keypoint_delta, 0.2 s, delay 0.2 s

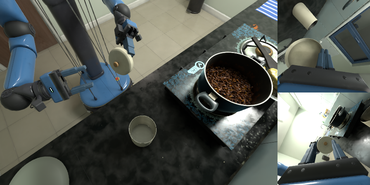R -182 383 256, 94 -3 35, 24 78 -57, 52. L -35 385 367, 19 6 -98, 60 -80 6, 1. Camera 1510, -1 89 46, 100 1 0

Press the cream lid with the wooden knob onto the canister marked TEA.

R548502519499501501499500500 L500500500498504500503496500
